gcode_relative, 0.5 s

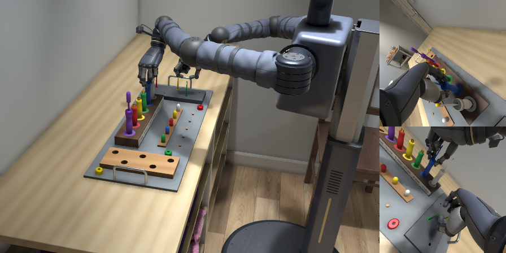R 540 -137 103, 11 6 -99, 87 47 13, 12, tips 18 27 106, 17 66 108, 7 43 74, -10 40 66, -21 40 59. L 624 38 141, -4 1 -100, -9 -100 0, 19, tips 15 -29 125, 24 -63 126, 7 -64 126, -10 -41 66, -21 -39 60. Base. Camera -101 1437 854, 31 -81 -50, -92 -39 5

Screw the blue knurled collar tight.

T1 G91 G1 X0.0 Y0.0 Z0.0 A0.0 B0.0 C0.0 S12.8
T2 G91 G1 X-2.2 Y1.2 Z0.4 A0.0 B-0.3 C-17.5 S0.4
T2 M100 (thumb) 2.7 -28.1 -12.2
T2 M100 (index) -1.5 13.8 -6.0
T2 M100 (middle) -1.1 10.8 -6.3
T2 M100 (ring) 0.1 0.0 -4.2
T2 M100 (little) 1.3 -0.9 -4.0
